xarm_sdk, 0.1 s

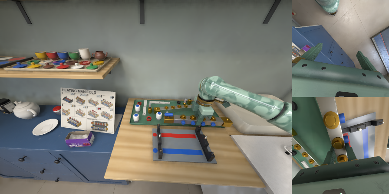R 466 -323 1019, -1 -2 -100, -98 20 0, 32. L 205 462 1123, 0 1 -100, -50 87 0, 110. Base. Head -6 36. Camera 140 -10 1430, 81 -9 -58, -11 -99 0
right.set_servo_cartesian([465.6, -322.9, 1018.9, 179.9, -1.3, -101.3])
right.set_gripper_position(246)
left.set_servo_cartesian([204.8, 462.3, 1122.9, 179.7, 0.4, -150.0])
left.set_gripper_position(850)
base.move(0.0, 0.0, 0.0)
head.move(-6.4, 35.7)

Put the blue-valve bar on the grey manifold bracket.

right.set_servo_cartesian([425.4, -281.2, 1031.5, 179.3, -0.9, -100.3])
right.set_gripper_position(193)
left.set_servo_cartesian([204.3, 462.9, 1122.8, 179.8, 0.5, -150.0])
base.move(0.0, -0.1, 0.0)
